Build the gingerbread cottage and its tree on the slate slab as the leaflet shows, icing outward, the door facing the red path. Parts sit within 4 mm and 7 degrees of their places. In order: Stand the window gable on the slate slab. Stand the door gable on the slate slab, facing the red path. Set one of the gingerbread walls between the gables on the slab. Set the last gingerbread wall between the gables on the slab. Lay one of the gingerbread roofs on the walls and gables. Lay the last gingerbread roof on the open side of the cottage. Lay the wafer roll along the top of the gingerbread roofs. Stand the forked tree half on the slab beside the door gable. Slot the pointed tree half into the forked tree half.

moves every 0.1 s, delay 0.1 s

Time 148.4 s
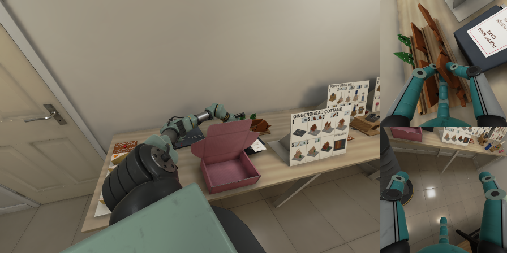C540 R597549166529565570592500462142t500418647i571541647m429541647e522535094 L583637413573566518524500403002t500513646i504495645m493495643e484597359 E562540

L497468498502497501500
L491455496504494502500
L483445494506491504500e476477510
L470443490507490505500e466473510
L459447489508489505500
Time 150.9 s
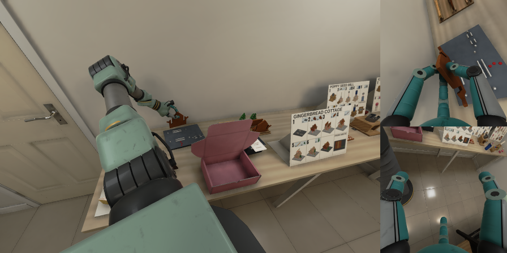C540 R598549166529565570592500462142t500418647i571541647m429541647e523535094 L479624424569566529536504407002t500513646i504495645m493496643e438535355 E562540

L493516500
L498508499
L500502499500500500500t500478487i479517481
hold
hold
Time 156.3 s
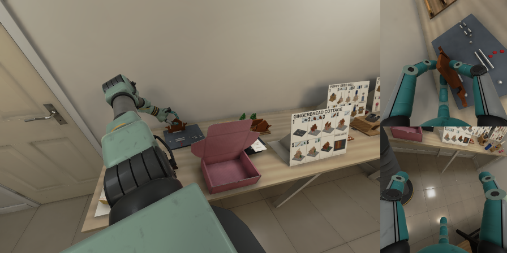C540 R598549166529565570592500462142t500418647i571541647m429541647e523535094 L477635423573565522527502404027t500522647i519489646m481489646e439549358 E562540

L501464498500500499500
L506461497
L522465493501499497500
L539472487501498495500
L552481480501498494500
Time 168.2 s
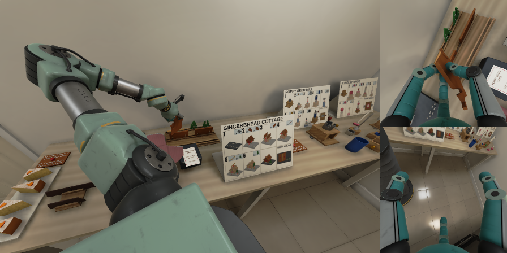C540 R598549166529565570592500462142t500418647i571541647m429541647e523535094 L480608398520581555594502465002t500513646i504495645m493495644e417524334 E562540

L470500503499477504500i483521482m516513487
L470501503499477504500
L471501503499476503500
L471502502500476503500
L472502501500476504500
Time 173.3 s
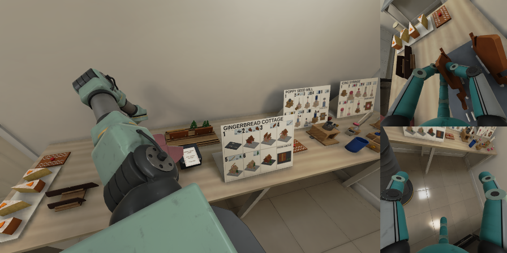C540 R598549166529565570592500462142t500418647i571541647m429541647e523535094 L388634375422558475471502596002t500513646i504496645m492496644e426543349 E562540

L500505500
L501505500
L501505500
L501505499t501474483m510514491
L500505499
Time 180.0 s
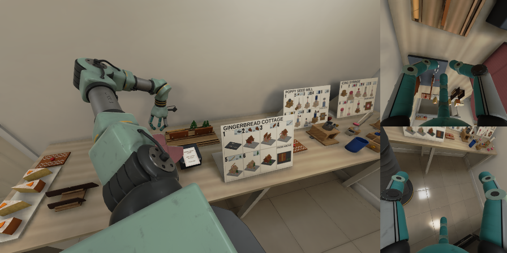C540 R598549166529565570592500462142t500418647i571541647m429541647e523535094 L457623393480598492581512443028t500522646i519489646m481489647e428535349 E562540

L526502507499522492500
L526502509499522492500
L528502511499522492500
L529504513500522493500
L531506515500522493500
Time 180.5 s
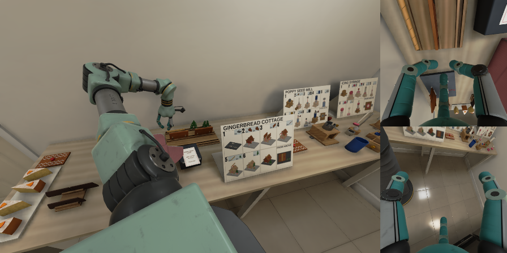C540 R598549166529565570592500462142t500418647i571541647m429541647e523535094 L468624397489599495561503421028t500522646i519489646m481489647e430538352 E562540

L531511517501522494500
L530515518501522494500
L525519516502519494500
L518521513502516495500
L510520508502512496500
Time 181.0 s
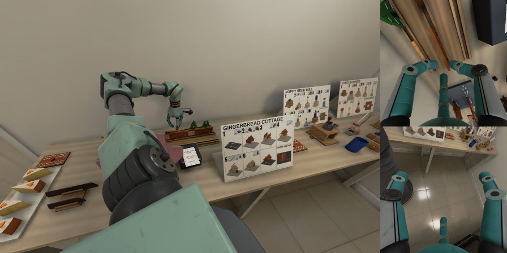C540 R598549166529565570592500462142t500418647i571541647m429541647e523535094 L481632405498600499531500405028t500522646i519489646m481489647e437548358 E562540

L504516504501509497500
L501509500
hold
hold
hold
hold
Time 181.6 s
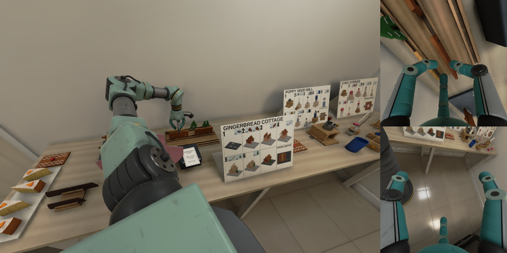C540 R598549166529565570592500462142t500418647i571541647m429541647e523535094 L482636407500600500524500403028t500522646i519489646m481489647e439550359 E562540

L499502499
L500506498501500500500
L500513497
L500517497501501500500
L499518498
L500516499
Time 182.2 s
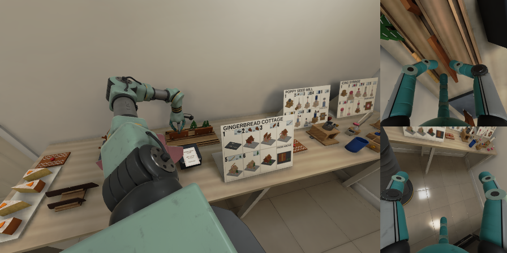C540 R598549166529565570592500462142t500418647i571541647m429541647e523535094 L482641406500600500523500403028t500522646i519489646m481489647e440552359 E562540

L500512499
L500508499
L499504499
hold
hold
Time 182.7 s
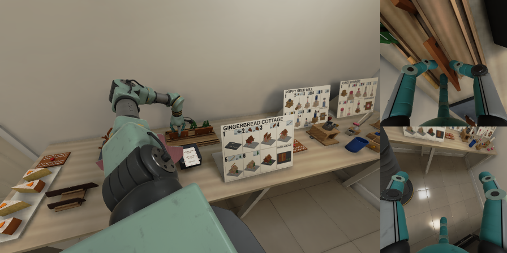C540 R598549166529565570592500462142t500418647i571541647m429541647e523535094 L482646406500600501523501403028t500522646i519489646m481489647e441554360 E562540

Lt500496500i497502500m504502500
Li496502500
Lt500496500i496502500m505503500
Lt500496500i496502500m505503500
Lt500496500i496503500m505503500
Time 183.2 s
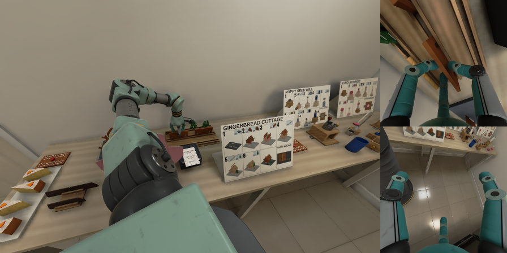C540 R598549166529565570592500462142t500418647i571541647m429541647e523535094 L482646406500600501523501403019t500518646i515491647m485492647e441554360 E562540

Lt500496500i496503500m505503500
Lt500495500i496503500m505503500
Lt500501500i495503500m500500499
Li495503500
Lt500501499i494504499
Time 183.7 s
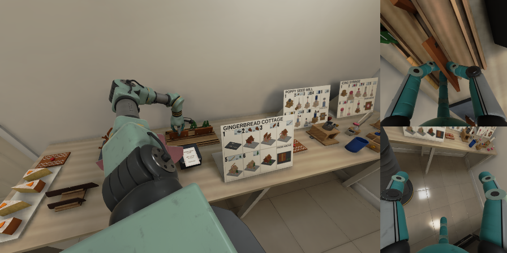C540 R598549166529565570592500462142t500418647i571541647m429541647e523535094 L482646406500600501523501403011t500515647i511493647m490493648e441554360 E562540

Li494504499
Lt500494497i493504495m506504497
Lt500485493i484510488m516510490
Lt500478488i477515480m524514482
Lt500478488i477516480m524514482
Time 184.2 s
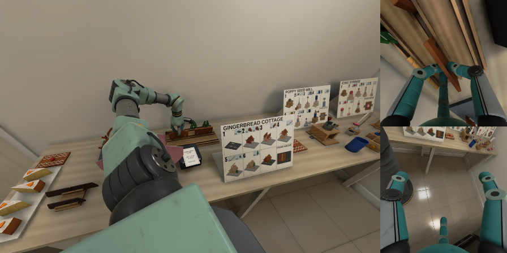C540 R598549166529565570592500462142t500418647i571541647m429541647e523535094 L482646406500600501523501403004t500515646i505496646m493495644e441554360 E562540

hold
Lt500479488m522513483
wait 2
L500493499
L499486499
L499475499501499500500
L497466499501497501500
L490453498502494501500e484479490
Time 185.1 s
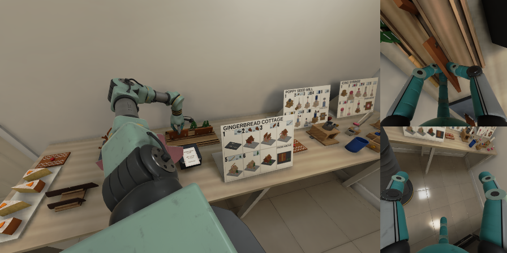C540 R598549166529565570592500462142t500418647i571541647m429541647e523535094 L482641406500600501524501403002t500514646i504496645m494496644e439551359 E562540

L481444498503491502500i477515480
L467442499504487502500
L456447501505484502500
L446455505505481502500
L442463509506479501500
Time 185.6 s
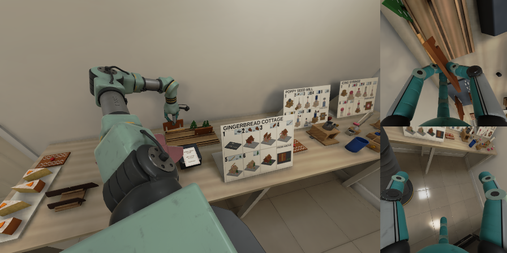C540 R598549166529565570592500462142t500418647i571541647m429541647e523535094 L471619407497600506540507409002t500514646i504496645m494496644e429537350 E562540

L440472512505478501500e481480479
L441478514505477501500e484488483
L443483513504476501500e487493486
L444486512504476500500e488495487
L445489507504476500500e488496487
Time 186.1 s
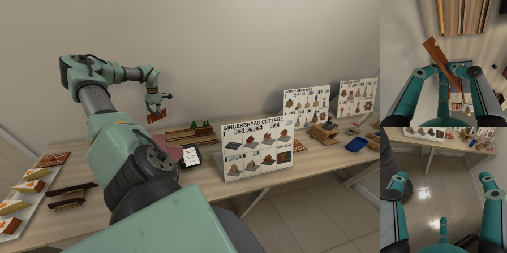C540 R598549166529565570592500462142t500418647i571541647m429541647e523535094 L448609411493599511565513425002t500514646i504496645m494496644e423531344 E562540

L446491502503476499500
L448493495502476499500
L449494489502476498500
L451495483502476498500
L452496477501476497500
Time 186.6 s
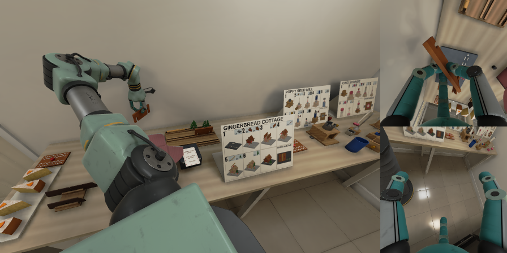C540 R598549166529565570592500462142t500418647i571541647m429541647e523535094 L424606412490599512588514454002t500514646i504496645m494496644e418530338 E562540

L453497472500476497500e480498475
L453498468499476496500
L453499465499476496500
L451501464498476495500
L447503464497477495500
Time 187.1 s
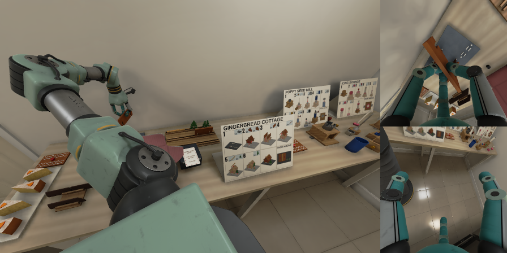C540 R598549166529565570592500462142t500418647i571541647m429541647e523535094 L402606398492599509599509492002t500514646i504496645m494496644e408528325 E562540

L444505466497478495500
L442512470497480496500e487519488
L445519476497483496500
L456528483497487497500
L470531490497490498500
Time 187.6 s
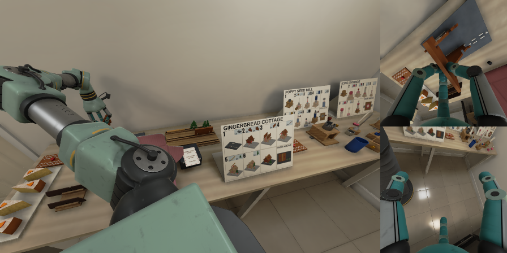C540 R598549166529565570592500462142t500418647i571541647m429541647e523535094 L378611385498600503597502522002t500514646i504496645m494496644e403537320 E562540

L484529495498493499500
L493522498499496499500
L499511499499498500500
hold
L501499500
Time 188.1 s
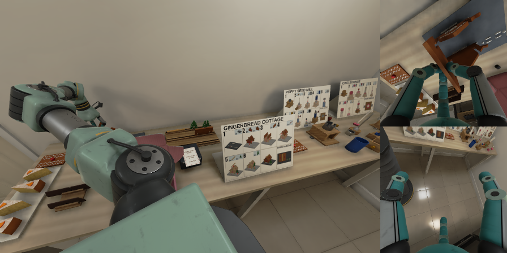C540 R598549166529565570592500462142t500418647i571541647m429541647e523535094 L371621383500600500595500530002t500514646i504496645m494496644e403544323 E562540

hold
hold
hold
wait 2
L502498500
hold
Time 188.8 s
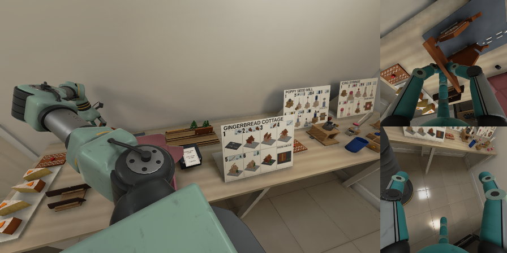C540 R598549166529565570592500462142t500418647i571541647m429541647e523535094 L372621383500600500595500531002t500514646i504496645m494496644e403544323 E562540

L502498500
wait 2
L502500499502500498500
L502502499502500496500
L502504499
L501506499501500498500
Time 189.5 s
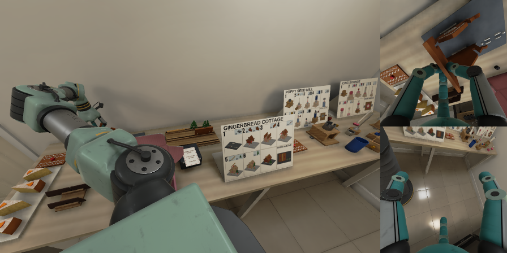C540 R598549166529565570592500462142t500418647i571541647m429541647e523535094 L372622383501600501595498531002t500514646i504496645m494496644e403545322 E562540

L502510500
L501514500
L501516500
L501516500
L501515499
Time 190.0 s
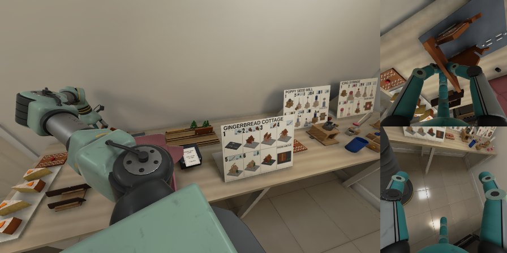C540 R598549166529565570592500462142t500418647i571541647m429541647e523535094 L372628383503600502595496531002t500514646i504496645m494496644e403550323 E562540

L501513499
L501510499
L501506500
hold
L501500500
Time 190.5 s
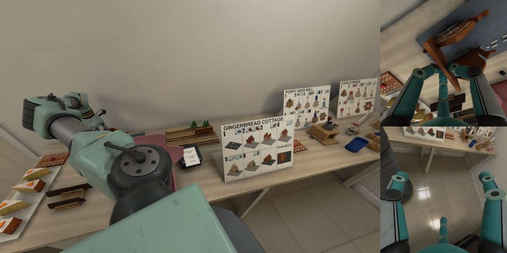C540 R598549166529565570592500462142t500418647i571541647m429541647e523535094 L372633383503600502595496531002t500514646i504496645m494495644e403553324 E562540

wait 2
L501499500
L500500500500500501500
L500501500
L500503500499500501500
L501504500
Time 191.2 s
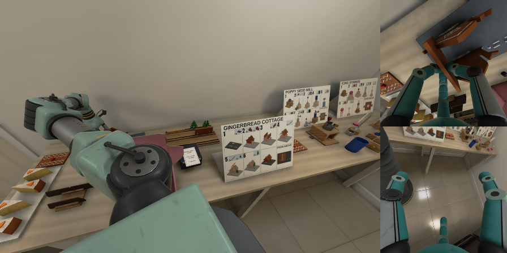C540 R598549166529565570592500462142t500418647i571541647m429541647e523535094 L372634383502600502595497531002t500514646i504496645m494495644e403553324 E562540

L501505500
L501505499
L501505499
L501505499
L501505500
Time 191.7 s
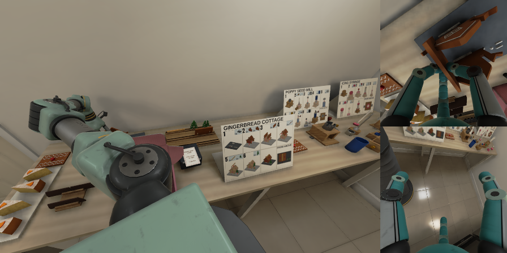C540 R598549166529565570592500462142t500418647i571541647m429541647e523535094 L372637383502600501595497531002t500514646i504496645m494495644e403555325 E562540

L501505500
L501505500
L501505500
L501505500
L501505500
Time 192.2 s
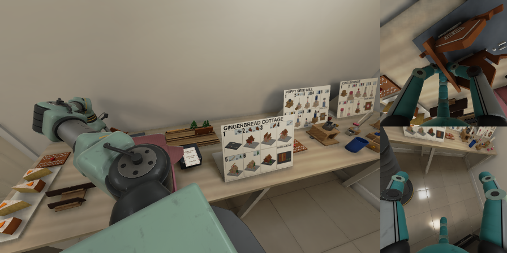C540 R598549166529565570592500462142t500418647i571541647m429541647e523535094 L372640383502600501595497531002t500514646i504496645m494495644e404557325 E562540

L501505499
L501505500
L501504500
L501504500
L501505499
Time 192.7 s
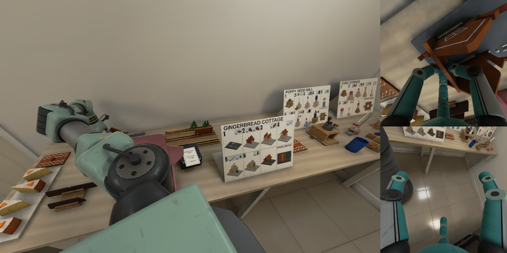C540 R598549166529565570592500462142t500418647i571541647m429541647e523535094 L372643383502600501595497531002t500514646i504496645m494495644e404560326 E562540

L501505499
L501505500
L501505500
L501505500
L501498500
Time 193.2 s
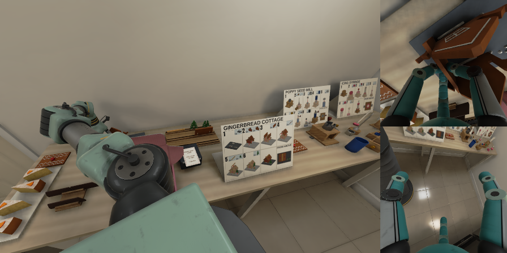C540 R598549166529565570592500462142t500418647i571541647m429541647e523535094 L372645383502600501595497531002t500514646i504496645m494495644e404561327 E562540

hold
hold
hold
hold
hold
Lt500486493i484511488m515509490
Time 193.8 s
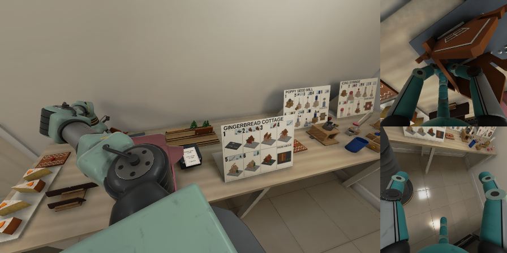C540 R598549166529565570592500462142t500418647i571541647m429541647e523535094 L372645383502600501595497531004t500514646i505495646m494495645e405561326 E562540

Lt500497499i496503498m504502498
Lt500501500i501500500m499500500
Lt500502500i502499500m498499500
Lt500503499i503499499m497499499
Lt500503499i503499499m497499499
Lm498499500
Lt500499500i502499500
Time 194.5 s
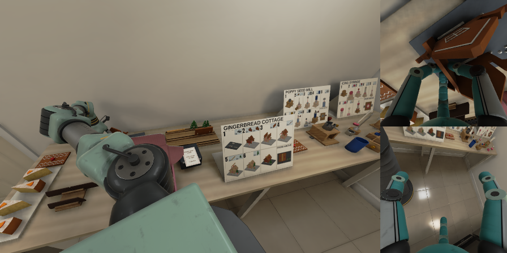C540 R598549166529565570592500462142t500418647i571541647m429541647e523535094 L372645383502600501595497531011t500518646i508493645m490493644e405561326 E562540

Lt500498500
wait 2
L500494499t500504501i508496501m494497501
L500488499t500505501i509496501m493497502
L501479499i508497501m493497502
L501471499
